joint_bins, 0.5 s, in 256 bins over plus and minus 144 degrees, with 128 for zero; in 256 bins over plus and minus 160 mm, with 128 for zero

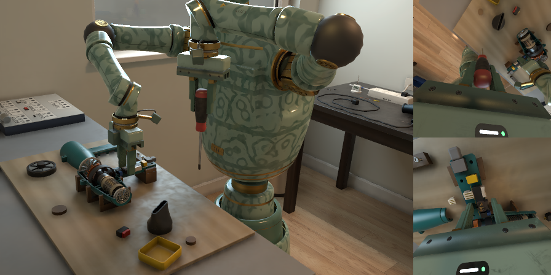R joints 108 16 -113 102 -110 81 -120, 448 -38 74, 1 0 -100, -1 100 0, 40. L joints 132 48 -95 128 155 -112 146, 359 176 291, 0 0 -100, 50 -86 0, 29. Torso joints 277. Base. Camera 926 902 586, -58 -72 -37, -79 61 4

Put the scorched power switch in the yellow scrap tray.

129 128 128 128 129 129 128 55 128 128 128 128 128 128 128 3 128 128 128 128
